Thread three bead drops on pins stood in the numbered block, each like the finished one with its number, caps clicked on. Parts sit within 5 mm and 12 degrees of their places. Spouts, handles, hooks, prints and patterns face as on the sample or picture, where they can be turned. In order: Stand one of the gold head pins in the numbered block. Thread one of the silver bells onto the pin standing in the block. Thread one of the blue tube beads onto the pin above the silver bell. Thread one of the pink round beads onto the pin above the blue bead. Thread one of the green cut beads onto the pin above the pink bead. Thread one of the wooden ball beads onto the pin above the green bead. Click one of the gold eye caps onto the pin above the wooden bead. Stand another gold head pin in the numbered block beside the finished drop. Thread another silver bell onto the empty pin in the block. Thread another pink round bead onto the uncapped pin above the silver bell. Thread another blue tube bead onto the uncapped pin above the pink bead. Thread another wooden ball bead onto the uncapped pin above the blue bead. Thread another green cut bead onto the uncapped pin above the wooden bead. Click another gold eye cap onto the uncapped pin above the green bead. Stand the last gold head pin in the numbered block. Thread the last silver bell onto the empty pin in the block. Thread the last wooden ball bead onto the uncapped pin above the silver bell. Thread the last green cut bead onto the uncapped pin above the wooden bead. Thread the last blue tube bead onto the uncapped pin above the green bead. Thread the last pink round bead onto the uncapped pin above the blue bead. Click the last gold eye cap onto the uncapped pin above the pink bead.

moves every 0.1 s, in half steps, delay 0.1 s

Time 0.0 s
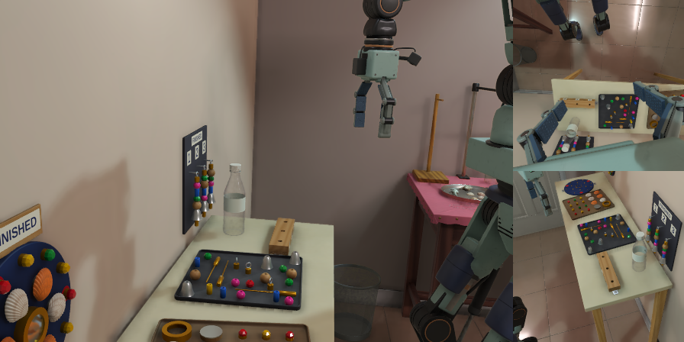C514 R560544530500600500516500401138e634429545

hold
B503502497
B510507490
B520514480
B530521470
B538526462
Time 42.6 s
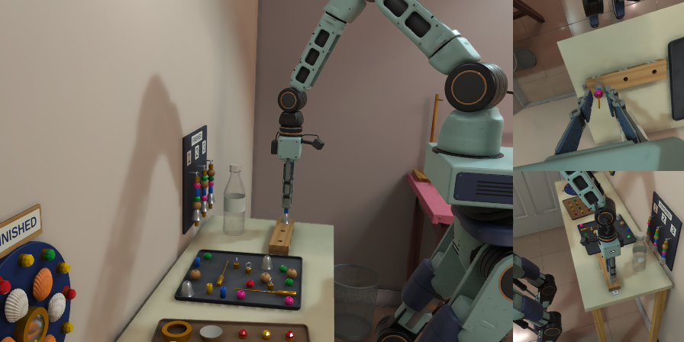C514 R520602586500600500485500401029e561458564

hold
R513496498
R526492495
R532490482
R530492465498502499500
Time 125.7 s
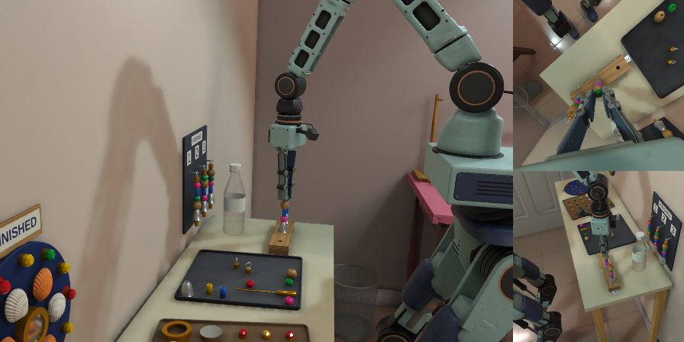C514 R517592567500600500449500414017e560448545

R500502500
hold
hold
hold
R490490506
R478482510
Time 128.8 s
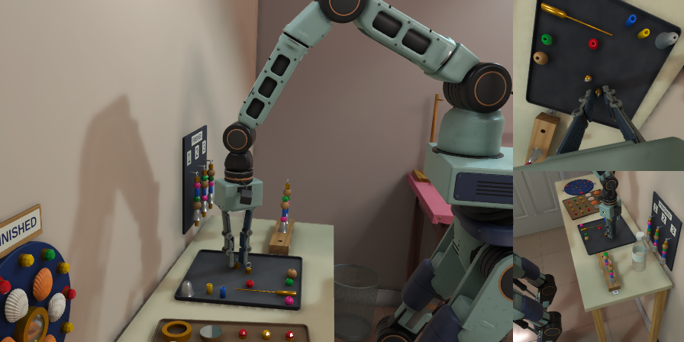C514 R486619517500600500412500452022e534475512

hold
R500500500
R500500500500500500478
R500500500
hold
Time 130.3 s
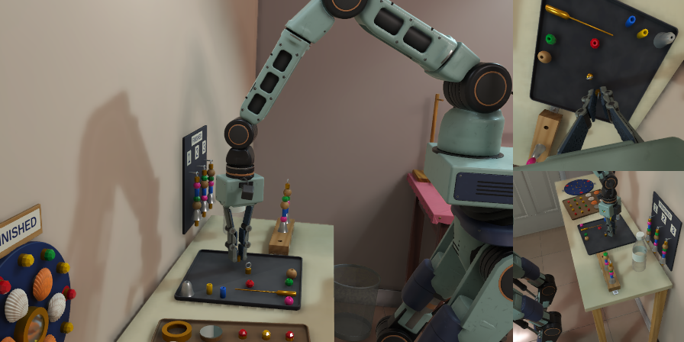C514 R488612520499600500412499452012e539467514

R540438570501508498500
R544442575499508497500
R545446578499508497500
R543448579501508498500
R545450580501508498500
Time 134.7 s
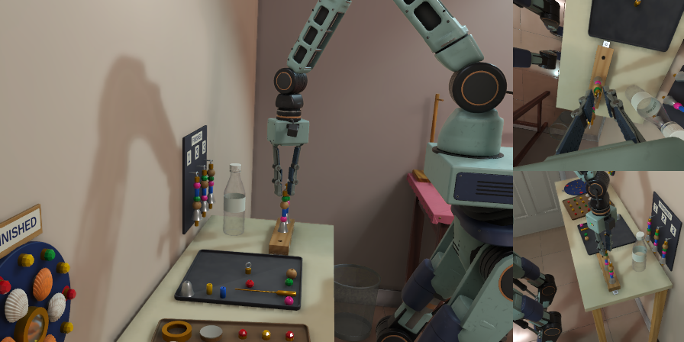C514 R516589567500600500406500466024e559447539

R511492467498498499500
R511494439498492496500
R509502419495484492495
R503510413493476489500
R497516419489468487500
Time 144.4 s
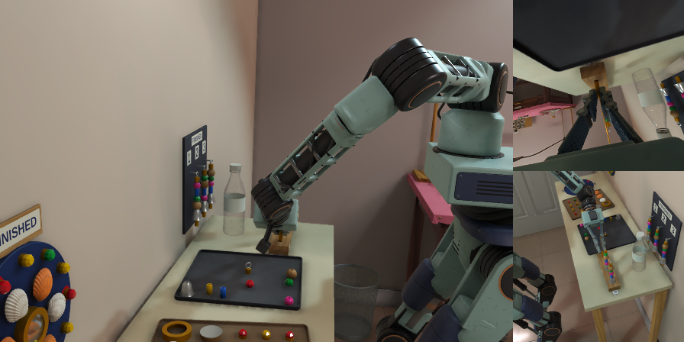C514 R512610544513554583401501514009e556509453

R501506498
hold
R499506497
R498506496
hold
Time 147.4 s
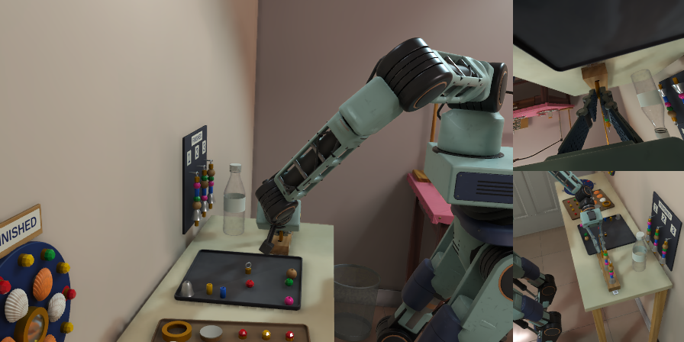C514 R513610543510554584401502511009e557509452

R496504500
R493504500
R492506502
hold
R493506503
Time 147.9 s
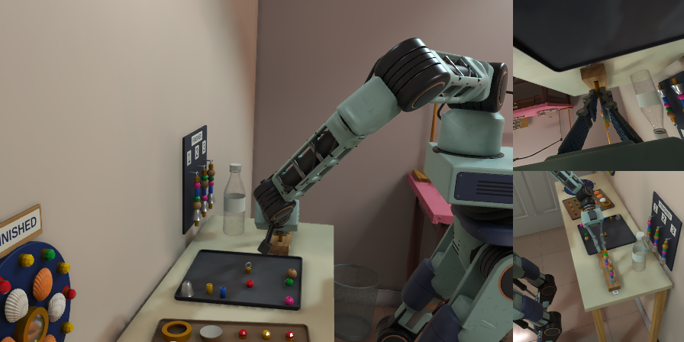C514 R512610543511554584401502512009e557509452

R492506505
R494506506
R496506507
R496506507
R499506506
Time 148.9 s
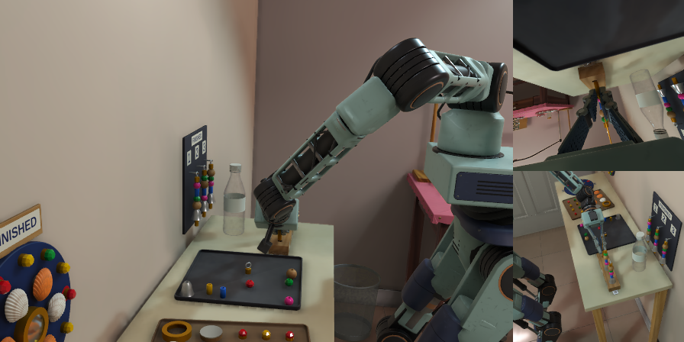C514 R512610545510554584401501511009e556509452

R506506501
R505506499
R507506497
hold
R505506496
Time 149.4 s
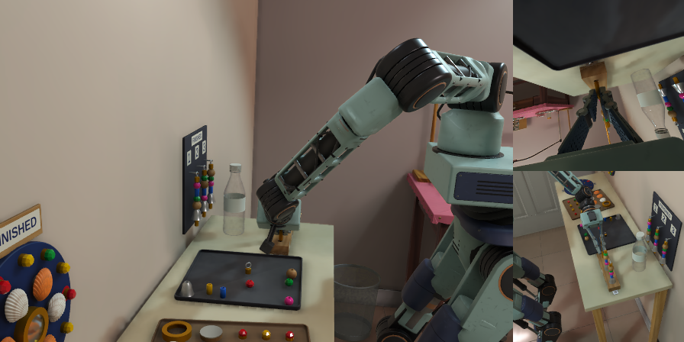C514 R513610544510554584401501511009e557509452

hold
R503506495
R504506493
R505506491
hold
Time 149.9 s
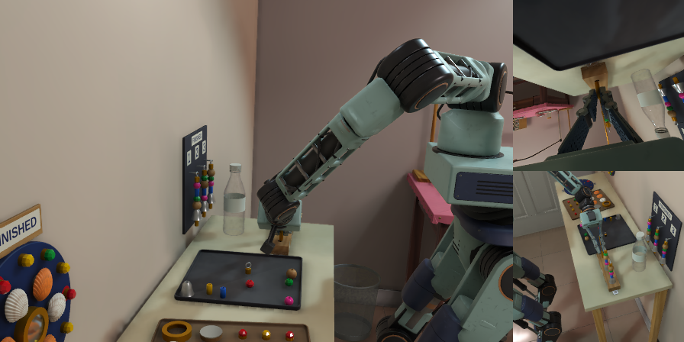C514 R513610544509553584401501511009e558509451

hold
R501506498
R501506498497498498500
R501506498497496498500
R501506498497496501500
R500506500497496501500
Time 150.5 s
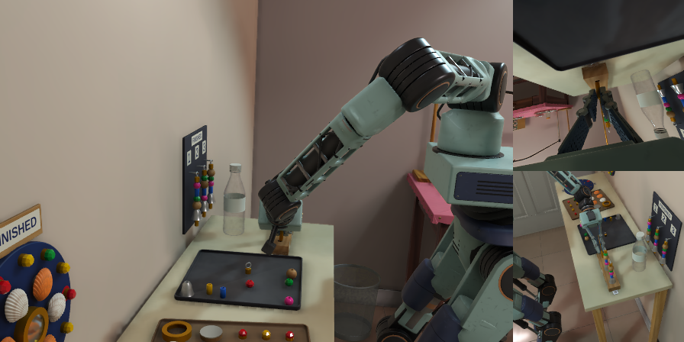C514 R513610543508554584400501509009e559509451

R499506497
hold
hold
R498506496
R497506493
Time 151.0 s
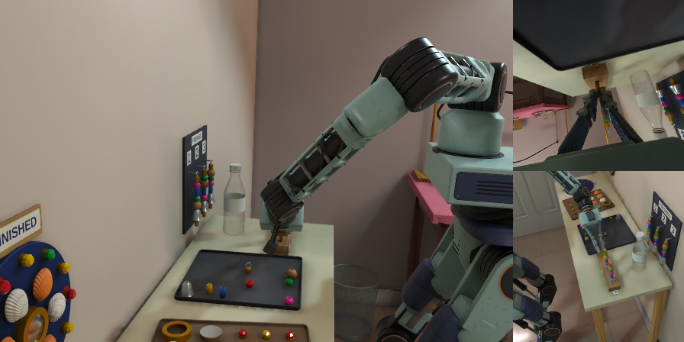C514 R513610543507554584400501507009e559509450

R496506495
R498506499
R499506502
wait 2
R500504500
hold
R500506500
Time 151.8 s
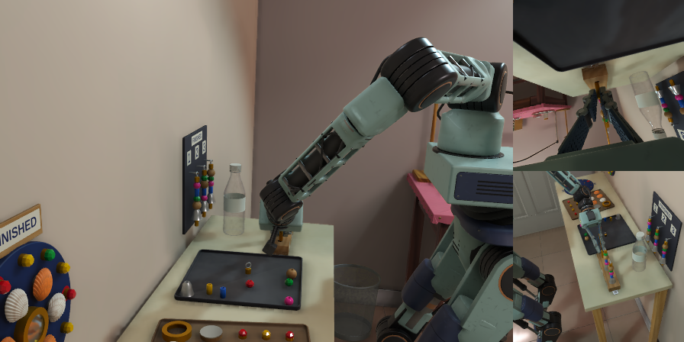C514 R513610543507554584400501507009e559509450

hold
R497506501
hold
R496506500
R493506500
R490506501
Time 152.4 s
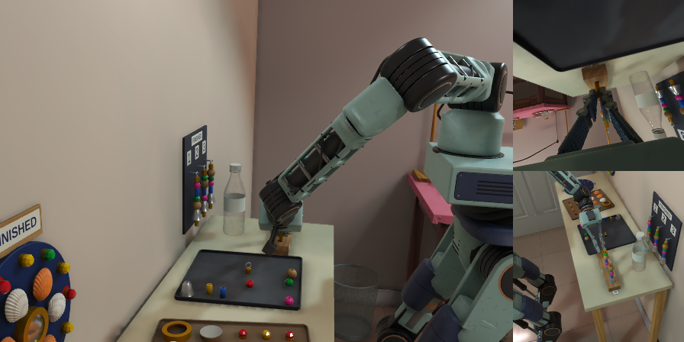C514 R513610543508554584400502508009e559509451

hold
R491504504
R491506504
hold
R495506504
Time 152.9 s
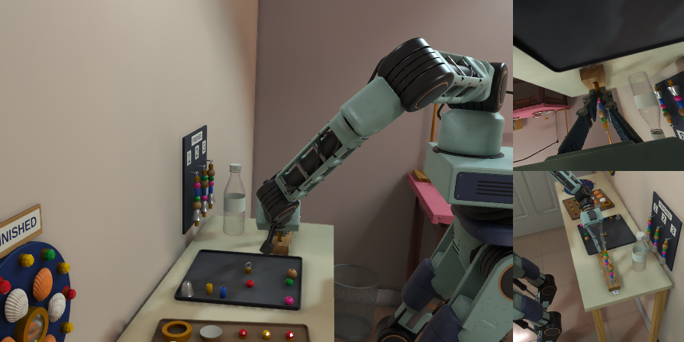C514 R512610543508554584400502508009e558509451

R494504506
R493506508
R495506509
R494506506
R494506506
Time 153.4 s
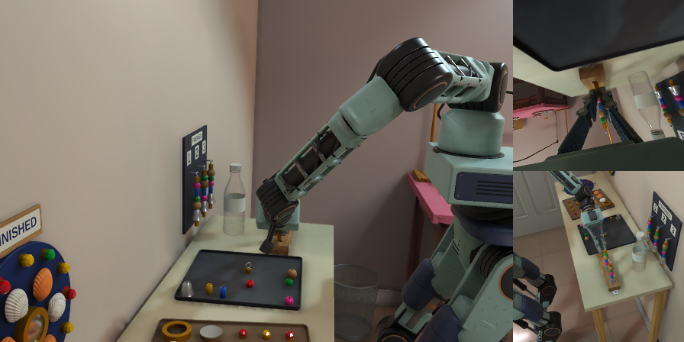C514 R511610544508554584400502508009e557509452

hold
R495504504
hold
R501506503
hold
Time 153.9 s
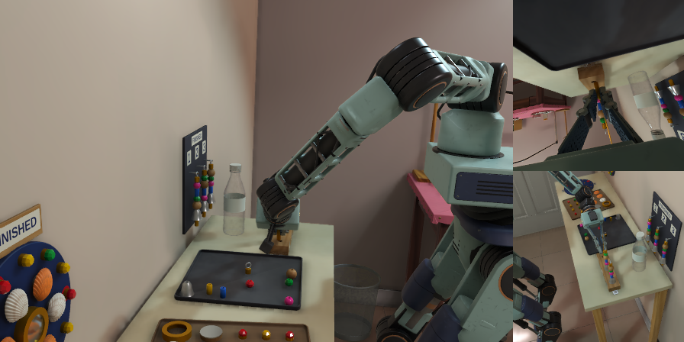C514 R511610545507554584400501508009e557509452

R502504501
R503506502
R506506501
R506504501
R508506502
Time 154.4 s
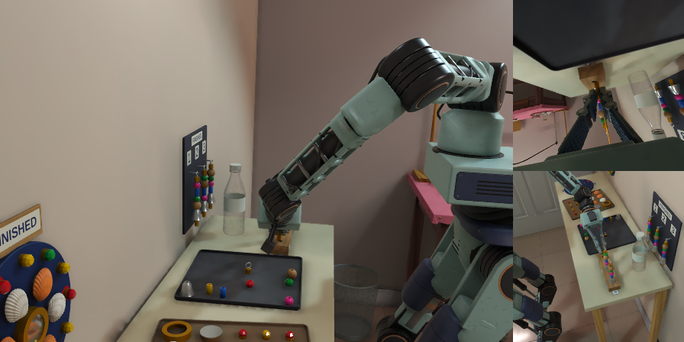C514 R512610545506554584400501507009e558509451

R509506501
hold
R504504498
hold
R502506497
R503506495
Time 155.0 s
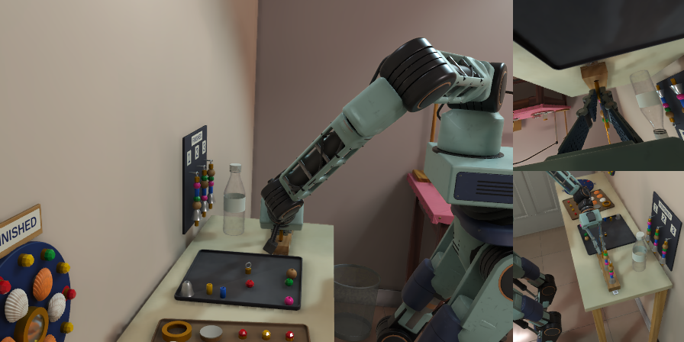C514 R513610545507554584400501507009e558509451

hold
R503506495
R504506493
hold
R506506494
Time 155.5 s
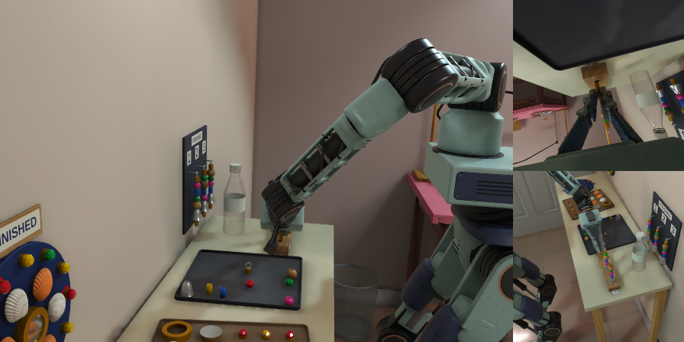C514 R513610544506554584400501507009e559509450

R506506494
R504506493
R506506494
hold
R503506499
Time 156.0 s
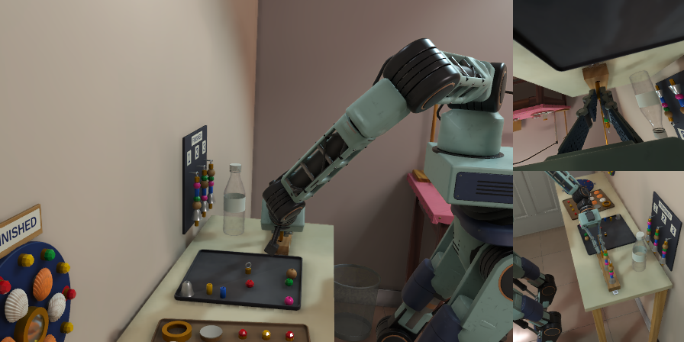C514 R513610543506554584400500507009e560509450

R502506501
hold
R502506501
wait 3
R501504498
R501506498
hold
R498506496
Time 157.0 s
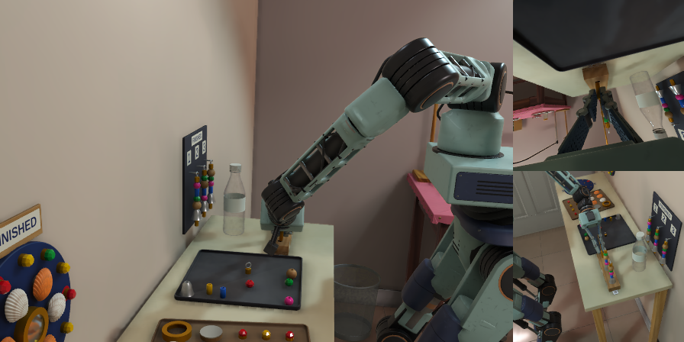C514 R513610543507554584400501507009e559509450

hold
R498506496
R501504498
R501506498
hold
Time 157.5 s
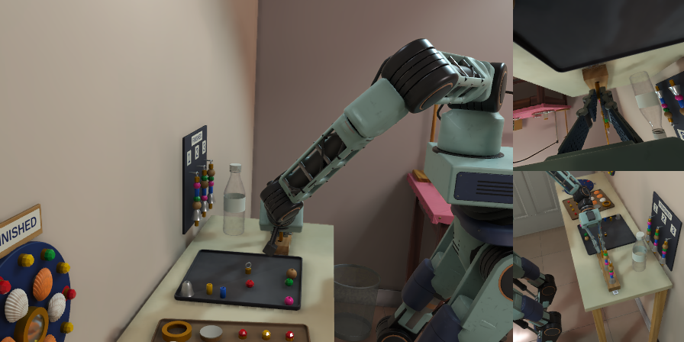C514 R513611543507554584400501507009e559509450

R500506500
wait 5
R498506499
R497506498
R494506499
R494506499
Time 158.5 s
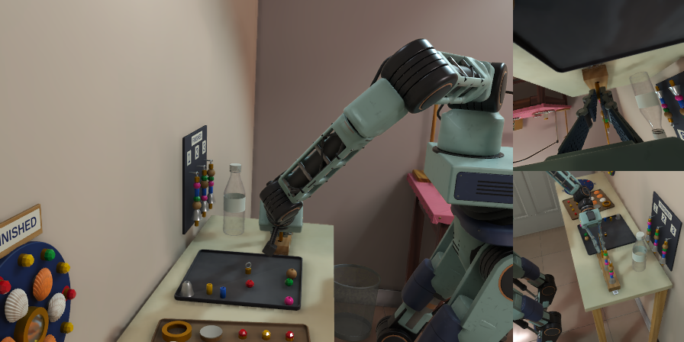C514 R513611543507554584400502508009e559509450

R491506499
hold
R490506501
R491506504
hold
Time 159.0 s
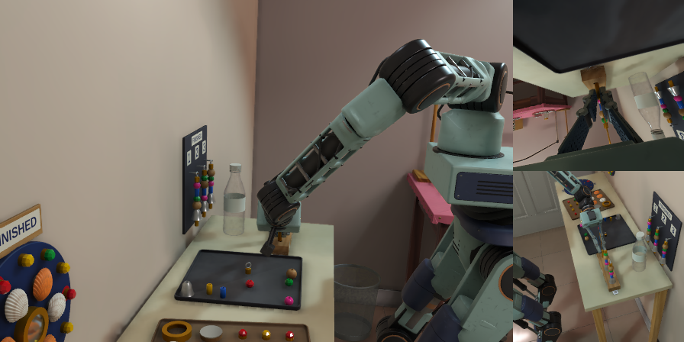C514 R512611542508554584400502508009e558509451

R494506506
R493506508
R492506509
R490506508
R490506508
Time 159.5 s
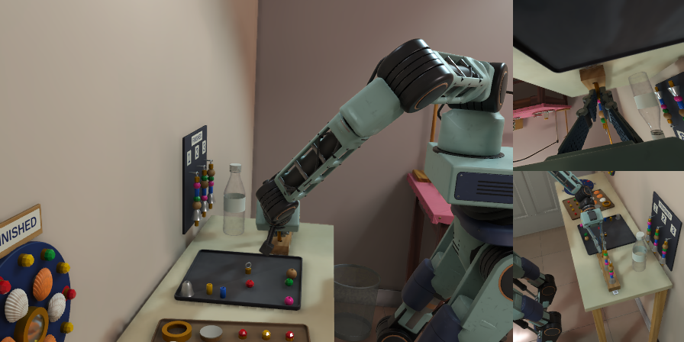C514 R511611543508554584400502508009e557509452

R491506507
hold
R491504504
R490506506
hold
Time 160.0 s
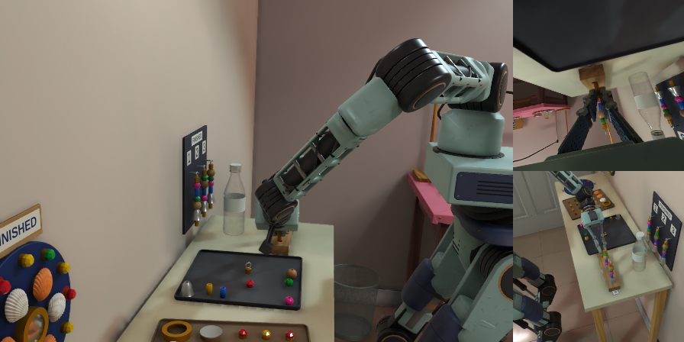C514 R511610544509554583400503508009e557509452

hold
hold
R495490501
R492480502
R499476502502502501500
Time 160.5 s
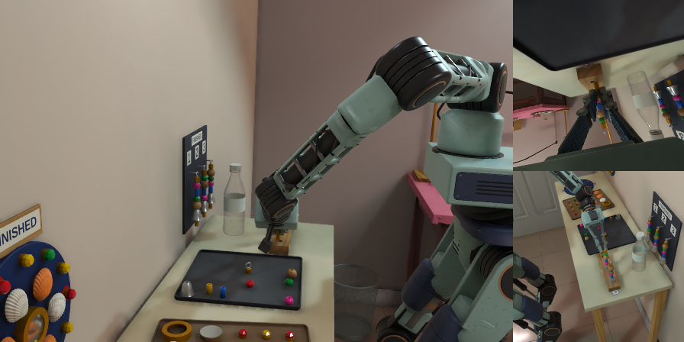C514 R510609544507555583400502507009e557508452

R504480498500506500500
R505496496500508500500
R505508499502508501500
R503512499
R501504498500502500500
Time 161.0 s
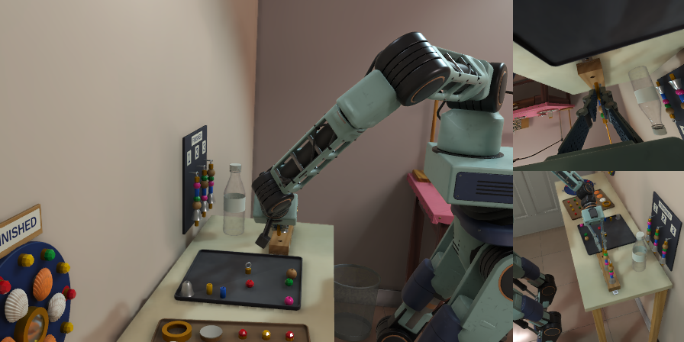C514 R511607544511554583401501513009e557507452

hold
R500500500
hold
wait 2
R504506498500500504500
R507514497500500507500
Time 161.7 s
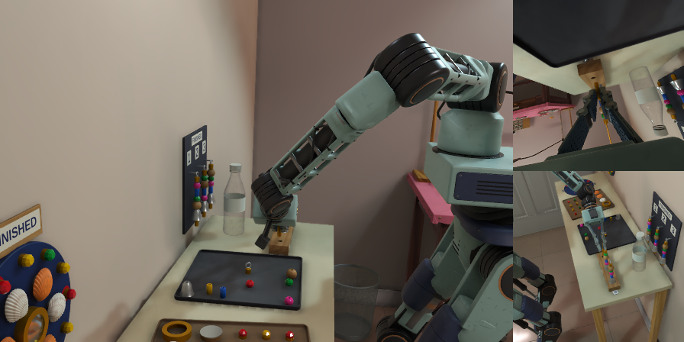C514 R511608544512554583401501513009e556507453

R507520497
R503522499
R500514500
hold
hold
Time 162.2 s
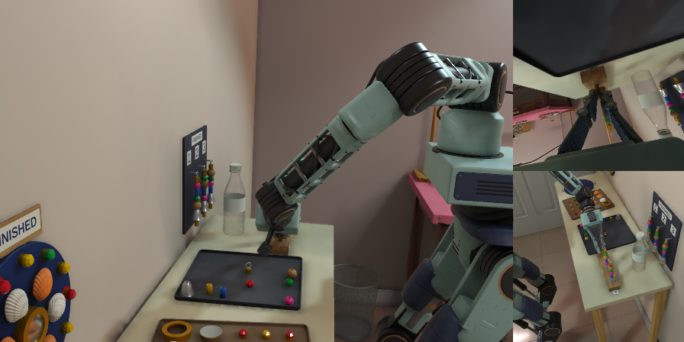C514 R512612543510554583401498513009e557511451

R500508500
R500516500
R500512500
R500504500
hold
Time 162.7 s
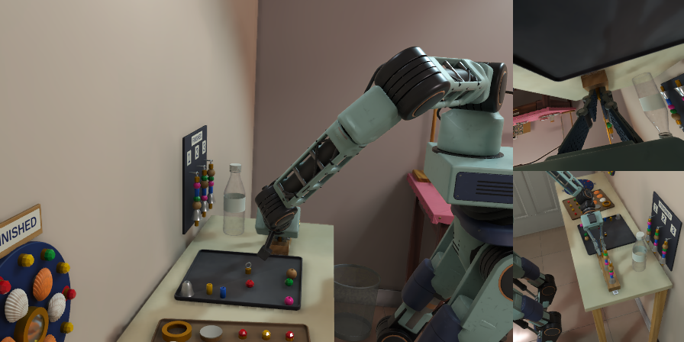C514 R512614543510555583401498513009e557512452

hold
R500500500500500500513
hold
hold
hold
hold
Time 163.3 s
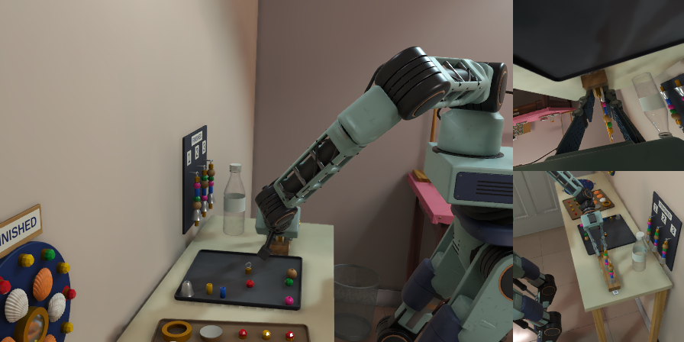C514 R512614543510555583401498513022e557512452

hold
R498494487
R493484473498498499509
R480480455495492497500
R469482447488484493500
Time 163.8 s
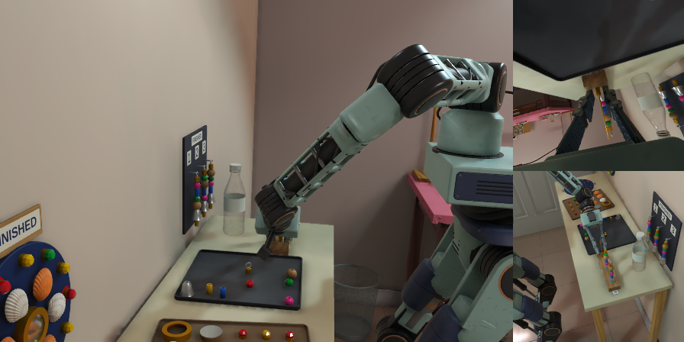C514 R512613540509555583401498512023e558511451

R463488448484476488500
R466492456482472487500
R465494461479470488500
R464494460478470487500
R465498461480472486500
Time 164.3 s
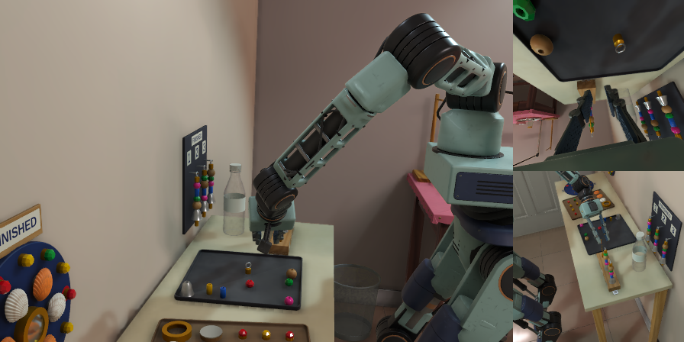C514 R503609528498566575401508490031e559498452

R464498462480470486500
R462498461480470486500
R463496464480470486500
R462498461478470487500
R464498462478472487500
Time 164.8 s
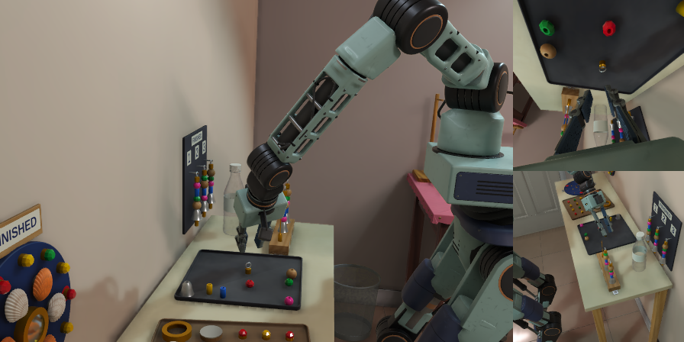C514 R493608517489580559409516461031e555485461

R464498462480472486500
R462498461480470486500
R464498460478470487500
R464498462478472487500
R464498462479472488500
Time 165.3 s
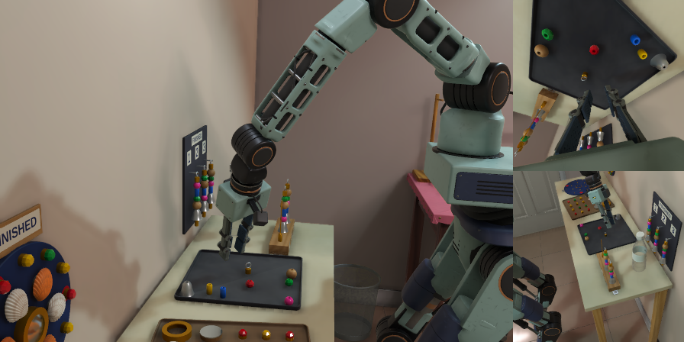C514 R483608507486591539426517435031e547475476

R464498462479470488500
R464498462480470486500
R464498462479470485500
R465500461478472487500
R462500461478472487500
